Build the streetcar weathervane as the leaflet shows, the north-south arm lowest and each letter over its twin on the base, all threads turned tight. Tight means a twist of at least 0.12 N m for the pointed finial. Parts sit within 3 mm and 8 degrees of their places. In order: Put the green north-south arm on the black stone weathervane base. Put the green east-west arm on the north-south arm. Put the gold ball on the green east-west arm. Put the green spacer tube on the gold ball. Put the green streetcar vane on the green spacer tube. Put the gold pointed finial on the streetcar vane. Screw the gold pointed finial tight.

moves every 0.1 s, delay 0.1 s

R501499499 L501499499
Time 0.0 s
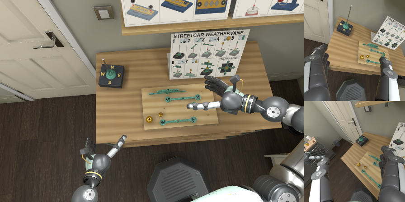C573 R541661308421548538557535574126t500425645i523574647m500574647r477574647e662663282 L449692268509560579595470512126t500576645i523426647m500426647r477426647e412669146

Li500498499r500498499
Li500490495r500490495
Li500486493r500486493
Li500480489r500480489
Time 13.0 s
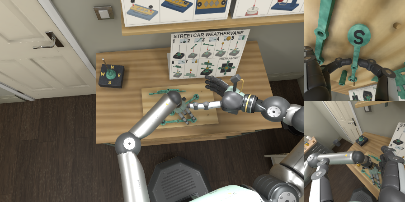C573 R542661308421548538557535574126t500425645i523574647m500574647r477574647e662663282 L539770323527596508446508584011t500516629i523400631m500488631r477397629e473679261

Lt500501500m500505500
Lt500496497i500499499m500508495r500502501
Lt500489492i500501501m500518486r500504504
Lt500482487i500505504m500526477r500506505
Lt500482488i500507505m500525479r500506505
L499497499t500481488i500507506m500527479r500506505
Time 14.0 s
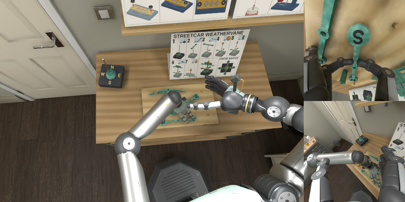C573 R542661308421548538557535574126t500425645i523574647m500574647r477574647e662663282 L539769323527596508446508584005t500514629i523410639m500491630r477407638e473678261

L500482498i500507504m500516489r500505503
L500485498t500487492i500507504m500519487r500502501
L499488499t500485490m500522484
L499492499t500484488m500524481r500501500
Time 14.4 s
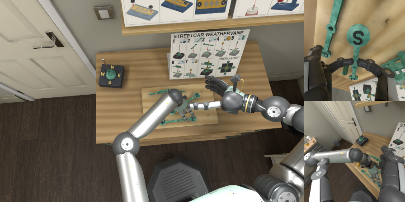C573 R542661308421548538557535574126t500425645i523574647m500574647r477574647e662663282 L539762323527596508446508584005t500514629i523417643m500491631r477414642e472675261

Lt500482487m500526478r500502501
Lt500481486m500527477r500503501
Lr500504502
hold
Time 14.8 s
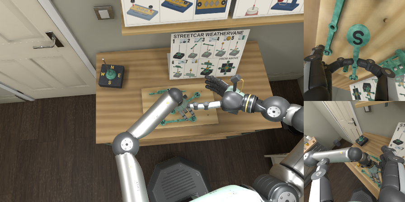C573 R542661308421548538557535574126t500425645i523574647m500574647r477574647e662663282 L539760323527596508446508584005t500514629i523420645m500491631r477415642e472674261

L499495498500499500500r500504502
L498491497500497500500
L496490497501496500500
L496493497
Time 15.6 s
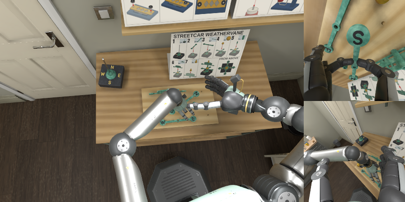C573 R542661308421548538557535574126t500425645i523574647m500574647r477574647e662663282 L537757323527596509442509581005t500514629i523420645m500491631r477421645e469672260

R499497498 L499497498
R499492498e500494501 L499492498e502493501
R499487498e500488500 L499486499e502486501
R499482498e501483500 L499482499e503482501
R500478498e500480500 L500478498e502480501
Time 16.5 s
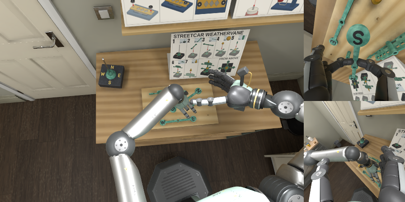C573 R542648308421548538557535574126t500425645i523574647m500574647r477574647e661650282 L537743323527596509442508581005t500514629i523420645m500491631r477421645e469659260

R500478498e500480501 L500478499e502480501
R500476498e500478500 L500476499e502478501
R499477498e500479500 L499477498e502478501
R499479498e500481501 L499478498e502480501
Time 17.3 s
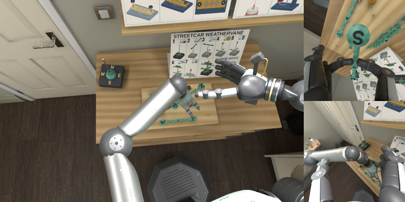C573 R542629308421548538557535574126t500425645i523574647m500574647r477574647e661632282 L537725323527596509442509581005t500514629i523420645m500491631r477421645e469641260

R499480498e500482500 L500480498e503481501
R499481498e500483501 L500481499e503483501
R499479498e500481501 L499479499e502481501
R499477498e500479501 L499476498e502478501
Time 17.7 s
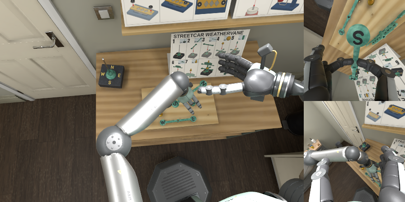C573 R542620308421548538557535574126t500425645i523574647m500574647r477574647e661623282 L537716323527596509442509581005t500514629i523420645m500491631r477421645e469632260

R499479497e501480500 L499478498e502479501
R500483497e502482499 L500483498e503482501
R500489498e502488499 L500489498e503489501
hold
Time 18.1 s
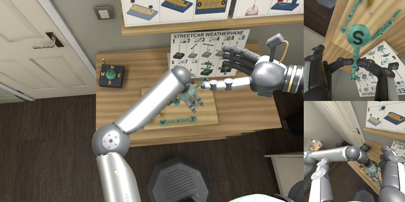C573 R542612308421548538557535574126t500425645i523574647m500574647r477574647e662614282 L537708323527596509442509581005t500514629i523420645m500491631r477421645e469623260

hold
hold
hold
hold
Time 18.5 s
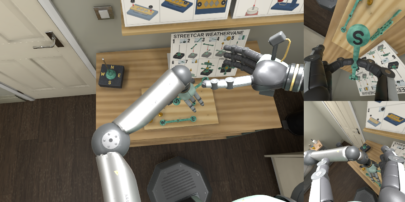C573 R542611308421548538557535574126t500425645i523574647m500574647r477574647e662613282 L537707323527596509442509581005t500514629i523420645m500491631r477421645e469622260

R499498497
R499498497 L499498498 B500502497
B498507489
B497513480
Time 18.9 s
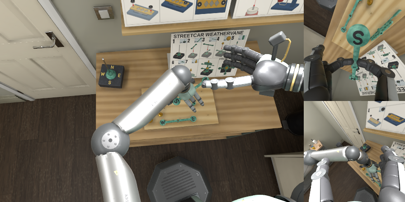C573 R542611308421548538557535574126t500425645i523574647m500574647r477574647e662613281 L538707323527596509443509581005t500514629i523420645m500491631r477421645e469622260

B496519471
B496526462
B495531455
B494535448
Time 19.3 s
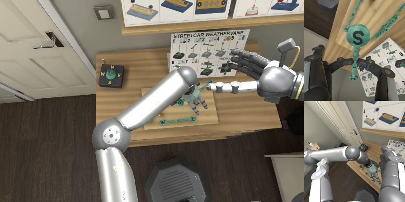C573 R546611305424548544562535570126t500425645i523574647m500574647r477574647e663612268 L542707320528596507448509585005t500514629i523420645m500491631r477421645e469622263

B493539441
B493543434
B493546430
B493550425
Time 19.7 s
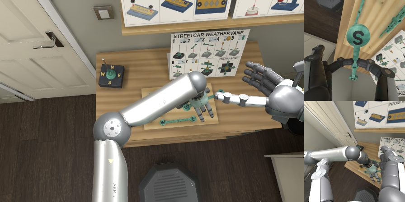C573 R553611296434548557574535557126t500425645i523574647m500574647r477574647e661612239 L552707311529596502466509594005t500514629i523420645m500491631r477421645e470622269

B492552422
B492553420
B492553420
B492554418
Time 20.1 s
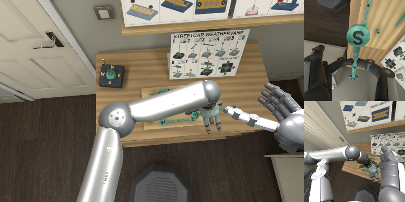C573 R558611284447548570584535540126t500425645i523574647m500574647r477574647e652612203 L561707300528596496485509599005t500514629i523420645m500491631r477421645e472622276

B492553419
B493552421
B493549426
B493547429
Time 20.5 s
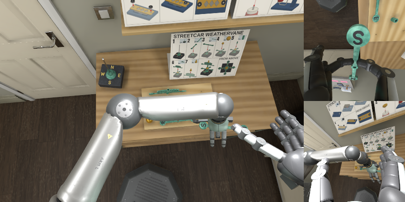C573 R563611268468548582592535516126t500425645i523574647m500574647r477574647e633613168 L569707282526596488513509599005t500514629i523420645m500491631r477421645e477622282

B493543435
B493539441
B494535447
B495531454
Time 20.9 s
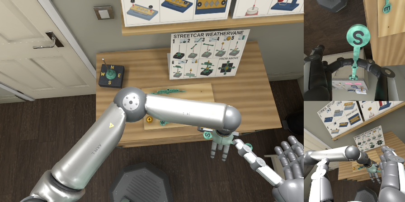C573 R562611256485548586594535497126t500425645i523574647m500574647r477574647e612613143 L572707268523596483532509594005t500514629i523420645m500491631r477421645e482622287

B495525462
B496519471
B497513480
B499508488
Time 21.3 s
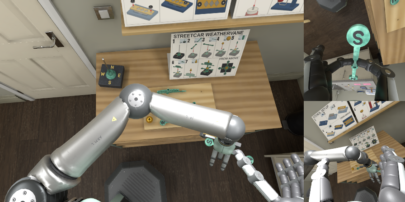C573 R561611249495548588593535486126t500425645i523574647m500574647r477574647e597613131 L572707260521596481543509590005t500514629i523420645m500491631r477421645e485622289

hold
hold
hold
hold
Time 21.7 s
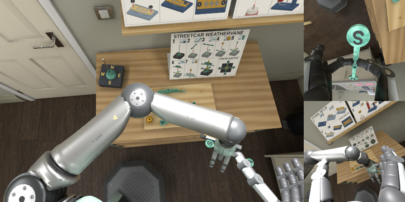C573 R561611248497548588592535484126t500425645i523574647m500574647r477574647e594613129 L572707258521596480545509589005t500514629i523420645m500491631r477421645e486622289

hold
hold
hold
hold
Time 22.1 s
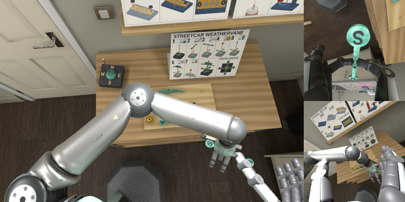C573 R561611247497548588592535484126t500425645i523574647m500574647r477574647e594612129 L572707258521596480545509589005t500514629i523420645m500491631r477421645e485622290

hold
hold
L488494508500496500500
L476489517500492500500
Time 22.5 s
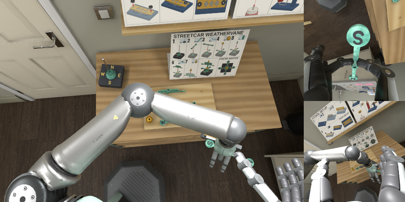C573 R561611247497548588592535484126t500425645i523574647m500574647r477574647e594613129 L572707258521596480545509589005t500514629i523420645m500491631r477421645e485622289

L462489530501489499500
L452493538501489500500
L448498541501489500500
L449502540501490500500
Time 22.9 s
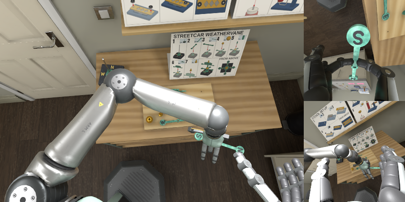C573 R561611247497548588592535484126t500425645i523574647m500574647r477574647e594612129 L558703270524596485532507594005t500514629i523420645m500491631r477421645e470621302

L450504538500490501500e449501523
L450504537500490501500e448500519
L448505538501490501500e446503516
L448506538501489500500e446504511
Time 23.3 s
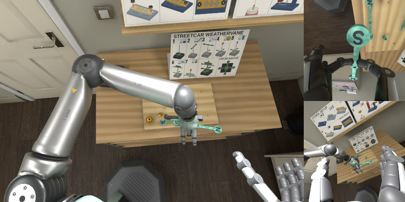C573 R561611248497548588592535484126t500425645i523574647m500574647r477574647e594613129 L537705288526596489517506598005t500514629i523420645m500491631r477421645e447622313

L448506537500488500500
L447505536500487500500
L448505536501486500500
L448504535500485500500
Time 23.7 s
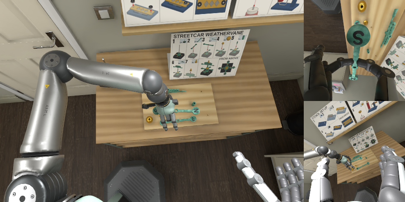C573 R561611248497548588592535484126t500425645i523574647m500574647r477574647e594613129 L517707303527596494501506600005t500514629i523420645m500491631r477421645e422624316

L446503535500483500500e448502492
L446501536500482500500e450500489
L448498535500481500500e455501487
L447497535501479500500e456502485
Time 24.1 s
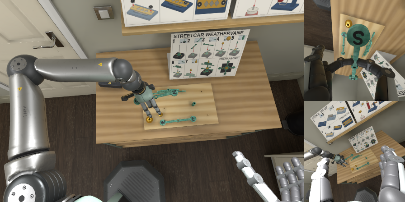C573 R561611248497548588592535484126t500425645i523574647m500574647r477574647e594612129 L491709321528596502474505596005t500514629i523420645m500491631r477421645e399626313

L448494535501478499500e459501482
L448492536500477499500e464501482
L449489536500477499500e470501482
L450486537501476499500e474501484
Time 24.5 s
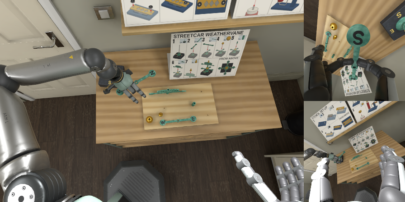C573 R561611248497548588592535484126t500425645i523574647m500574647r477574647e594613129 L468708337527596511444506583005t500514629i523420645m500491631r477421645e380626305

L450486537501475500500e479500485
L451486536501474500500
L452486536501473499500
L452487536501473499500
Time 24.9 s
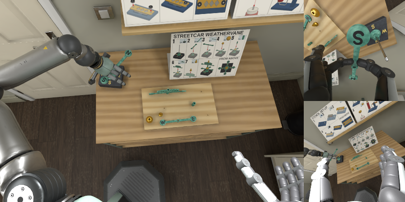C573 R561611248497548588592535484126t500425645i523574647m500574647r477574647e594613129 L446702354522595521418506557005t500514629i523420645m500491631r477421645e369627298

L457493530501476500500
L465499523501479500500
L475504514501484500500
L483506508501489501500
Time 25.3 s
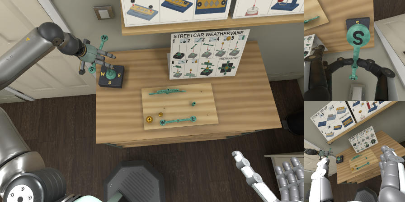C573 R561611248497548588592535484126t500425645i523574647m500574647r477574647e594613129 L428699368514595528403507523005t500514629i523420645m500491631r477421645e366627295

L492504502501495501500
hold
hold
hold
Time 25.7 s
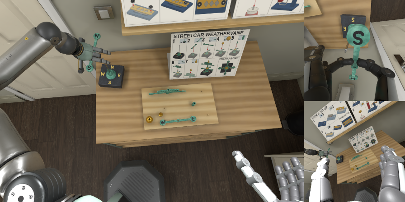C573 R561611248497548588592535484126t500425645i523574647m500574647r477574647e594613129 L423701371510595530401506513005t500514629i523420645m500491631r477421645e365627295

hold
hold
L501498498
L502498498
hold
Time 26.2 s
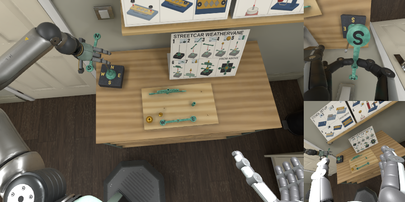C573 R561611248497548588592535484126t500425645i523574647m500574647r477574647e594613129 L423701371510595531401506513005t500514629i523420645m500491631r477421645e365627295

hold
hold
L505500496
L510503494501499500500
L515508493
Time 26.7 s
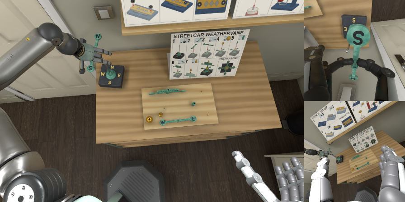C573 R561611248497548588592535484126t500425645i523574647m500574647r477574647e594613129 L425702370510595531401506513005t500514629i523420645m500491631r477421645e366627295

L518512492500499501500m500527478r500502500
L514513494
L508512496
L503509497
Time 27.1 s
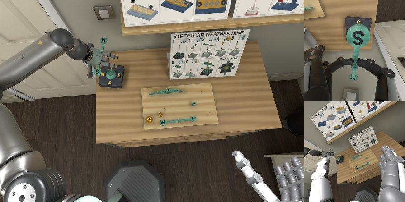C573 R561611248497548588592535484126t500425645i523574647m500574647r477574647e594613129 L431707368508595531401505512005t500514629i523420645m500491631r477423645e369628298

L501506497
L500502498
hold
hold
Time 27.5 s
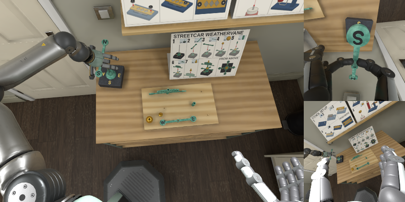C573 R561611248497548588592535484126t500425645i523574647m500574647r477574647e594613129 L432710367508595531401505512005t500514629i523420645m500491631r477423645e369628298

L500499500
hold
hold
L500498499
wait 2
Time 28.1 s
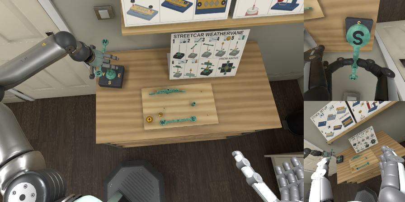C573 R561611248497548588592535484126t500425645i523574647m500574647r477574647e594613129 L432710368508595531401505512005t500514629i523420645m500491631r477423645e370628298

Lm500528476
L500500499
L500502499
L499503498
L499503498
L499504498
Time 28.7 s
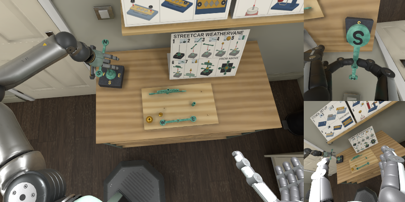C573 R561611248497548588592535484126t500425645i523574647m500574647r477574647e594613129 L432711368509595531401505512005t500514629i523420645m500491631r477423645e370629299

L500505499
L500503499
L500502499501500500500
L500501499
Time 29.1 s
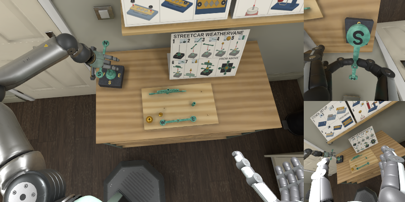C573 R561611248497548588592535484126t500425645i523574647m500574647r477574647e594613129 L432713368508595531401505512005t500514629i523420645m500491631r477423645e370629299

hold
hold
hold
L500501499
L500505499
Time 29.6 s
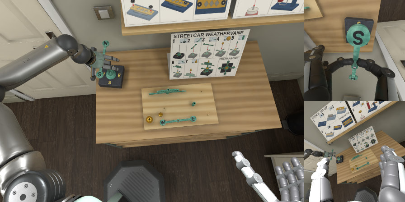C573 R561611248497548588592535484126t500425645i523574647m500574647r477574647e594613129 L432714368508594532401505512005t500514629i523420645m500491631r477423645e370629299

L500512499
L500519499
L500525499
L500530499
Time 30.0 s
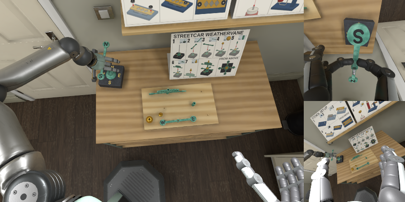C573 R561611248497548588592535484126t500425645i523574647m500574647r477574647e594613129 L432718368508594532401505512005t500514629i523420645m500491631r477423645e371630299

L500534499
L500535499
L500535499
L500534500
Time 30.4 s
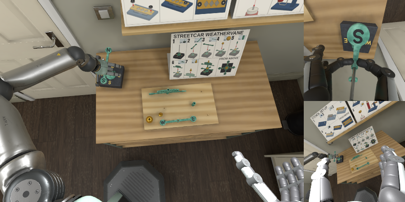C573 R561611248497548588592535484126t500425645i523574647m500574647r477574647e594613129 L432734368508594532401504512005t500514629i523420645m500491631r477423645e373633301

L500532500
L500527499
L500520499
L500513500
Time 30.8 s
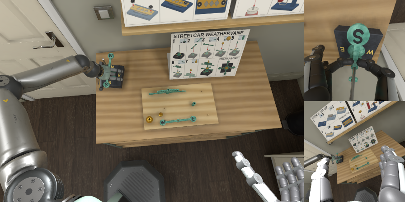C573 R561611248497548588592535484126t500425645i523574647m500574647r477574647e594613129 L432749368508594532401504512005t500514629i523420645m500491631r477423645e378638303

L500507500
hold
hold
hold
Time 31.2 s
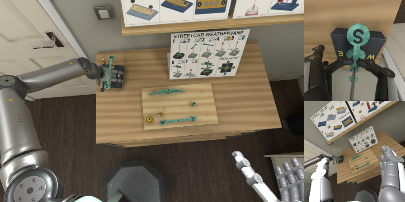C573 R561611248497548588592535484126t500425645i523574647m500574647r477574647e594613129 L432753368508594532401505512005t500514629i523420645m500491631r477423645e379640304

hold
Lt500490494m500516490
Lt500500501m500501500
Lt500501500m500500501
L500498499m500499500
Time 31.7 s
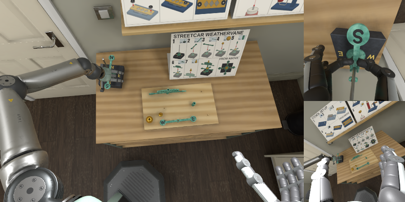C573 R561611248497548588592535484126t500425645i523574647m500574647r477574647e594613129 L432753368508594532401505512005t500514629i523420645m500491631r477423645e379640304

L498494496t500501499
L497488491t500501499i500499499m500498499r500498499
L495479485t500505499i500495497m500494499r500494497
L496471478500501500500t500507500i500487492m500491500r500488494
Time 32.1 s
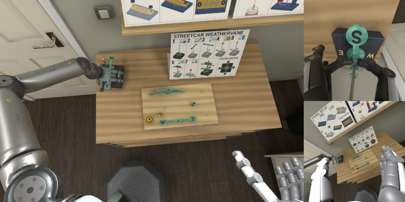C573 R561611248497548588592535484126t500425645i523574647m500574647r477574647e594613129 L431751367508594532401505512008t500516629i523420645m500490631r477423645e377638303

L506469470500507500500i500486492m500491500r500482490
L521474464500513499500t500503500i500487491r500485491
L537490465500515499500i500488491r500489492
L549505468499515500500r500492493
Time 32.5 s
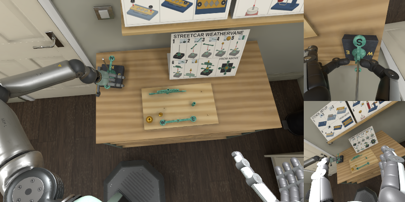C573 R560610248497548588592535484126t500425645i523574647m500574647r477574647e594613129 L434739355512594531403505522023t500521629i523407637m500481631r477407636e369634298

L555513471499515500500i500493495r500494495
L556515472500515499500e532511519
L553514472500515499500e534510518
L553511471499516499500r500499499e536511517
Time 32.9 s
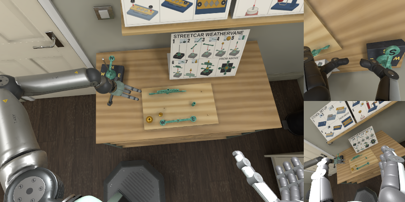C573 R561611248497548588592535484126t500425645i523574647m500574647r477574647e594613129 L457744342519594527410506543024t500522628i523397629m500480631r477399630e379638304

L553510469499517499500i500499499e539511516
L553507469499519500500
L554503469499521500500i500498498
L554500468499522500500
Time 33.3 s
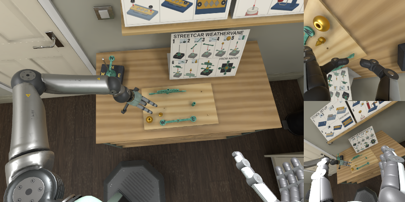C573 R561611248497548588592535484126t500425645i523574647m500574647r477574647e594613129 L478748331525594521422507562024t500522628i523399631m500480631r477398629e396642311

L553497468499522501500
L553495468499523501500e551502507
L552496467499524501500
L552498468500525501500
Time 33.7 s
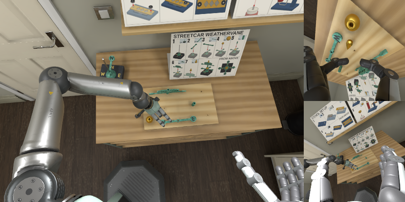C573 R561611248497548588592535484126t500425645i523574647m500574647r477574647e594613129 L502748317529595510447508584024t500522629i523399631m500480631r477398629e415645314

L544505474500523501500
L535511480500520500500
L520515488500514500500
L507515494500509500500
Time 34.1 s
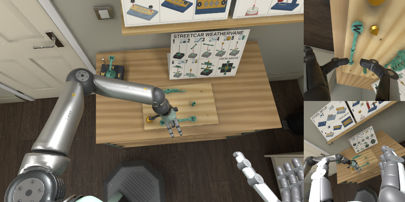C573 R561611247497548588592535484126t500425645i523574647m500574647r477574647e594613129 L525750303529596497483508598024t500522629i523399631m500480631r477398629e436648313

L500509498
L499502499
L499499500
hold
